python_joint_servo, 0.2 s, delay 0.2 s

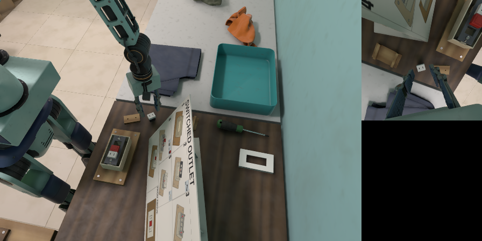R joints -39 42 -14 121 26 20 -124, 392 179 878, 0 -1 -100, -79 -61 1, 50. Torso joints 455. Base. Camera 611 -326 1601, -11 54 -83, 98 18 -1
arm.servo_j([-0.681, 0.734, -0.246, 2.104, 0.456, 0.356, -2.159])
arm.gripper.move(0.050)
torso.move(0.455)
base.move(0.000, 0.000, 0.000)

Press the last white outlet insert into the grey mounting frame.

arm.servo_j([-0.672, 0.736, -0.237, 2.107, 0.456, 0.346, -2.161])
torso.move(0.454)
